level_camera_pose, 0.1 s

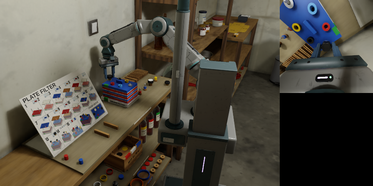R -188 673 1449, 0 100 0, -90 0 -44, 37. Base. Camera 833, 0 48 88, 100 0 0
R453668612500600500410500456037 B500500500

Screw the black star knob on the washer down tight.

R453668612499600499412499452000
